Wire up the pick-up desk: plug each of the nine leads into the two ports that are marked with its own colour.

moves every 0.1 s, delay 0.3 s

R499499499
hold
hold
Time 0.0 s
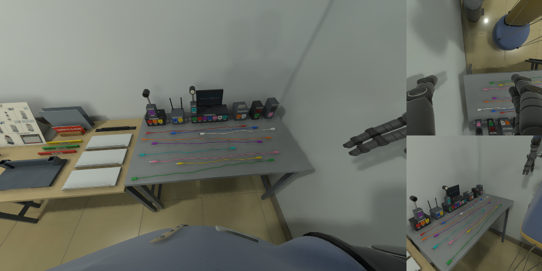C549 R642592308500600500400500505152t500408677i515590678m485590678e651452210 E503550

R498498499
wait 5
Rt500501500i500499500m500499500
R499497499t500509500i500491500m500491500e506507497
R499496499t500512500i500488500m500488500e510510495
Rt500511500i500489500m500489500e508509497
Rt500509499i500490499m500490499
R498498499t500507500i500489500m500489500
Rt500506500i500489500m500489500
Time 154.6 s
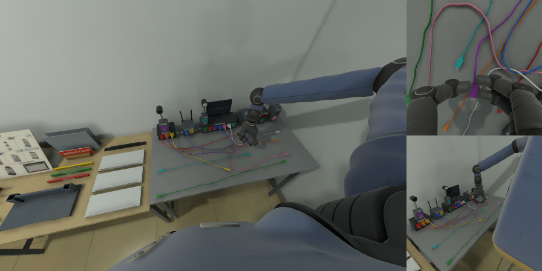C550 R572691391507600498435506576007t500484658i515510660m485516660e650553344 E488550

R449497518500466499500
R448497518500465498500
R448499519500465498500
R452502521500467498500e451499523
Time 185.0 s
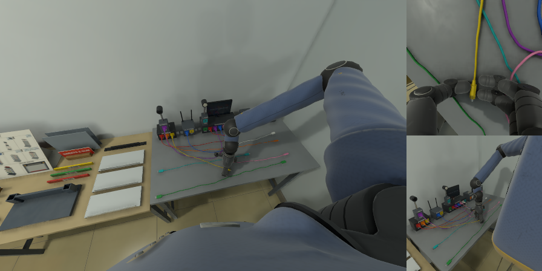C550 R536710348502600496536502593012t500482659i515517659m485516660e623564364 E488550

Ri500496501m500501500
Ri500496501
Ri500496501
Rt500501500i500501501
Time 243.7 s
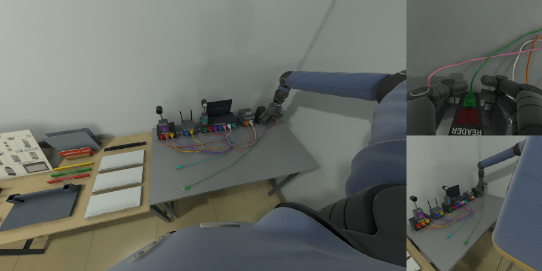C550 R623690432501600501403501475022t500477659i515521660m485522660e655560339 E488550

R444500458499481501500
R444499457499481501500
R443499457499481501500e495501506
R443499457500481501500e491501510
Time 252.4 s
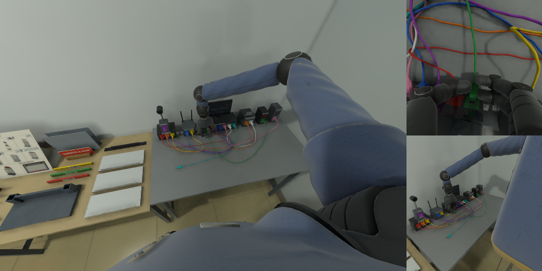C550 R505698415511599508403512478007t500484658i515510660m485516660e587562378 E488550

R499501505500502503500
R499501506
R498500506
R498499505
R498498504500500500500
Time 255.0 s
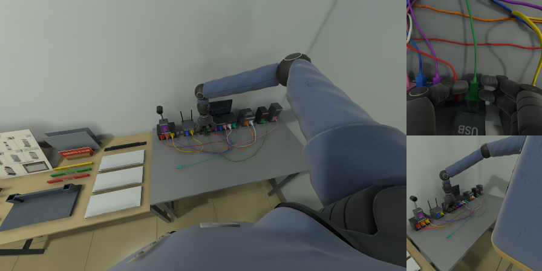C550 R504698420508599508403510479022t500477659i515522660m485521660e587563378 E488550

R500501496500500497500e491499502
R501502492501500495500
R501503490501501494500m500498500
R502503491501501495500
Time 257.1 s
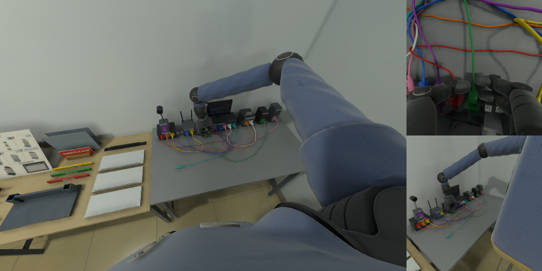C550 R506700417517598510404519480010t500481658i515509661m485518660e580563380 E488550

Rt500516491i500489492m500488494
Rt500521487i500484489m500483491
Rm500485493
Rt500517490
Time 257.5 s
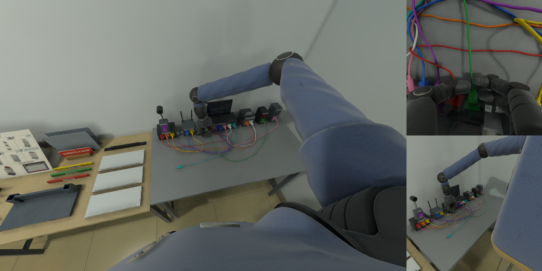C550 R506700417517598510404519480005t500484658i515505660m485516659e580563380 E488550

Rt500514492i500488494m500487495
Ri500489494m500488495
Rt500516490i500487492m500486493
Rt500518489i500485491m500484492
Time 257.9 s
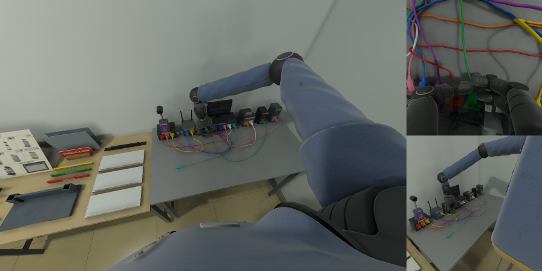C550 R506700417517598510404519480000t500487656i515503658m485515658e580563380 E488550

hold
R499499501
R498499503t500519488i500485490
R497498505m500483492
R496498506
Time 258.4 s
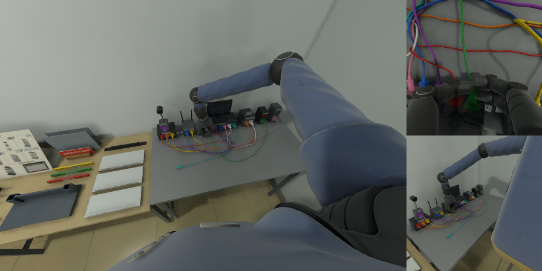C550 R506700417517598510404519480000t500487657i515503659m485514659e580563380 E488550

R496498507i500484490
hold
hold
R498499503
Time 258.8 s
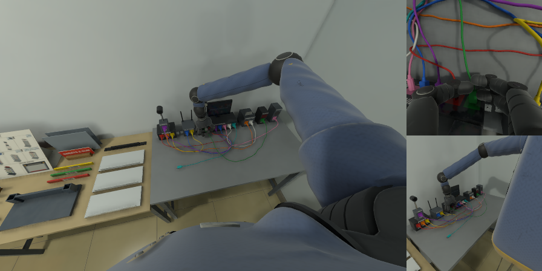C550 R505700418517598510404519480000t500487657i515503659m485514659e580563381 E488550

R499499500t500515491i500490492m500487493
R499499499t500503497i500504497m500497497
Rt500492501i500516500m500506500
Rt500490503i500519501m500508501
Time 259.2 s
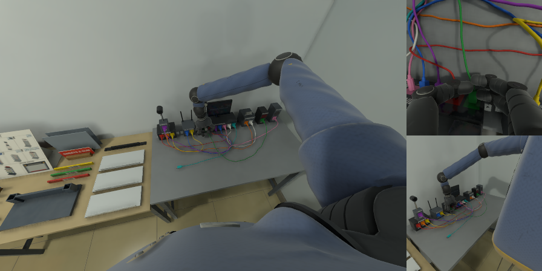C550 R505700418517598511404519480000t500487657i515502659m485514659e580563381 E488550

Rt500489503i500517502m500508502
Rt500491502i500508501m500504501
Rt500496500
Rt500501499i500499500
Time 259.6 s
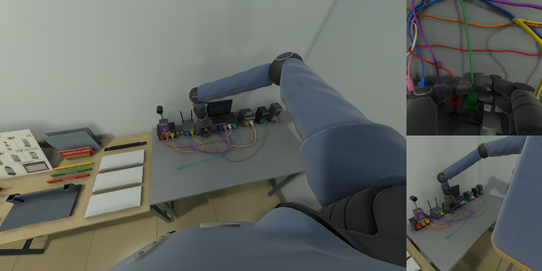C550 R505700417517598510404519480011t500482657i515514659m485518659e580563380 E488550

hold
hold
R500498498
hold
hold
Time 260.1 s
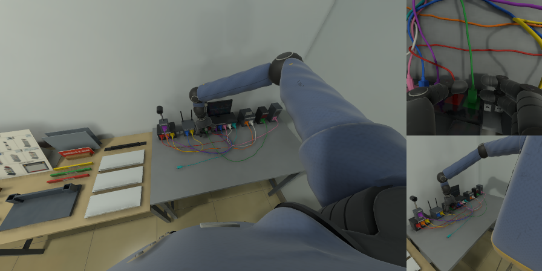C550 R505700417517598510404519480023t500476659i515521660m485522660e580563380 E488550

hold
R499494498
R500489496
R502482488499500502500
R503478477499499505500e526490495
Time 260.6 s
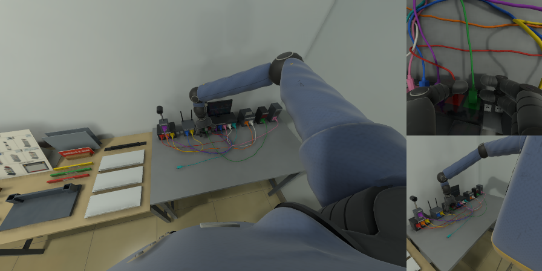C550 R505700417517598510404519480022t500477658i515521660m485522660e580563380 E488550

R499479466498495507500e532490493
R491483459497488507500e524494494
R478490455497478505500e507497498
R467495453498471503500e492499502
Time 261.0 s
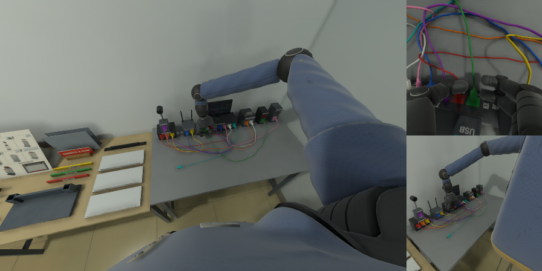C550 R506693410513599510403515479022t500477658i515521660m485522660e586559379 E488550

R463498455498468501500e483499505
R464498457497467501500e479499505
R465499456497466501500e478500505
R465499456497466501500e475502505
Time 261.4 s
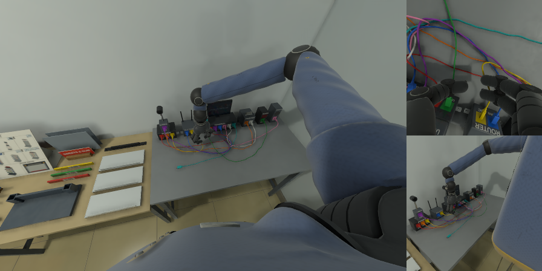C550 R496690392504600509415508448022t500477658i515521660m485522660e590557378 E488550

R465500455497467501500
R465502457497467501500
R466505459497468501500e467503504
R468512461497468500500
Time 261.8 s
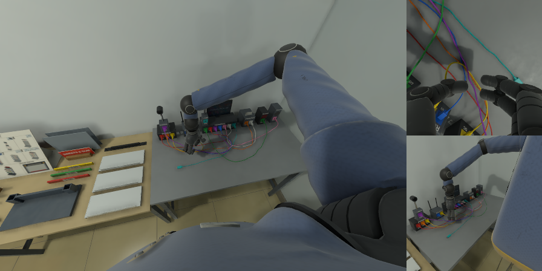C550 R481689375499600506450505414022t500477658i515521660m485522660e580556381 E488550

R472516467498471500500
R478517474498475500500
R485516481499482500500
R491511488499489500500
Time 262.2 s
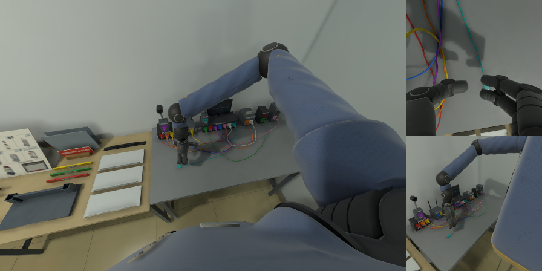C550 R468692358497600502494501400022t500477658i515521660m485522660e565556383 E488550

R495504494
R498500498500499500500
hold
R500499499
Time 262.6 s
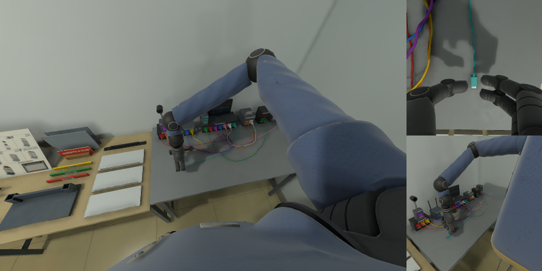C550 R462698351497600499517500401022t500477658i515521660m485522660e555561383 E488550

hold
hold
hold
R499500500
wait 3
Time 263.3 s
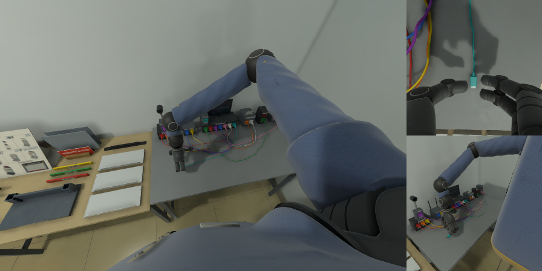C550 R462698351497600499517500401022t500477658i515521660m485522660e555561383 E488550

R500510499502497502500
R500520499503495504500
R500524499503496503500
R500521500502498502500t500504500i500496500m500496500
R499515498t500505500i500495500m500495500
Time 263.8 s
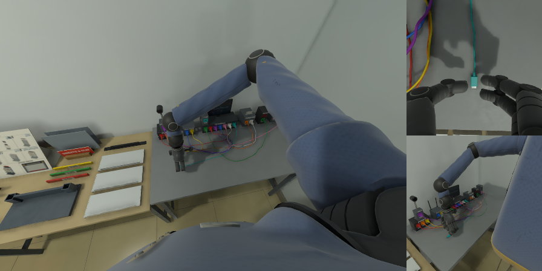C550 R462700352496600500518501402022t500477658i515521660m485522660e555562383 E488550

R499508498i500495500m500495500
R499503499t500504500i500495500m500495500
Rt500498500i500496501m500498500
Rm500500499
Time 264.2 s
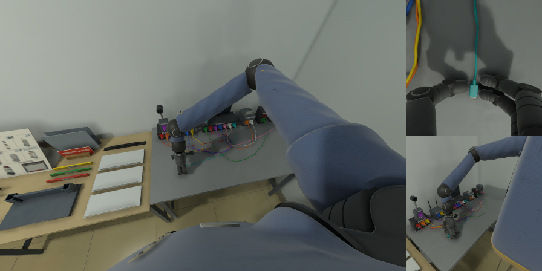C550 R462709352493600502522504403017t500480658i515519660m485519660e557569382 E488550

Ri500497502m500501500
Ri500497501
hold
Ri500497501
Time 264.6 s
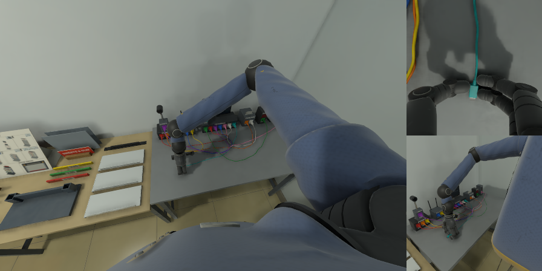C550 R462709352493600503522504403013t500480658i515514659m485517660e557570382 E488550

Ri500497502
hold
Ri500497501
Rt500501500i500502501
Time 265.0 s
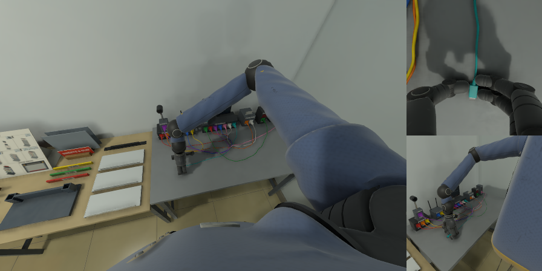C550 R462709352493600502522504403012t500479658i515511658m485517660e556570382 E488550

Rt500509496i500496498m500494497
R499501500t500517492i500491495m500488494
R499498499t500521487i500485492m500483491
R500493500t500520488
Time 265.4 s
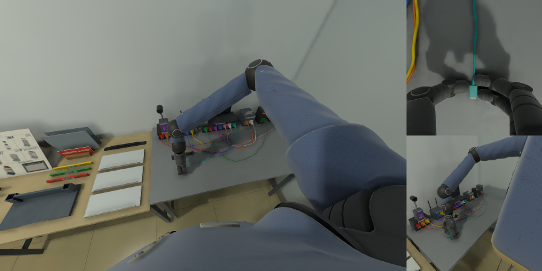C550 R462709352493600503522504403011t500479658i515508658m485517660e556570382 E488550

R502482501500505500500i500484491e506488501
R504470504500512500500t500520488m500483492e510479502
R508461509500519500500i500483491
R513459514500524500500m500483491
